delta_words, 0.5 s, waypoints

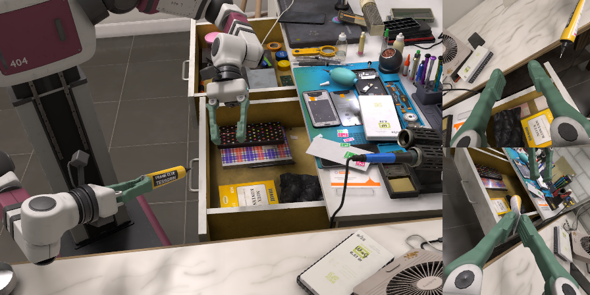R -205 679 660, 68 34 65, 73 -38 -57, 3. L -33 667 783, -3 49 -87, -98 18 13, 38. Camera 963, -5 67 74, 100 7 0

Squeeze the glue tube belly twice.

R right 0 tipaway 0 close 3 L left 73 up 8 near 27 tipnear 8 cw 21 tipright 4
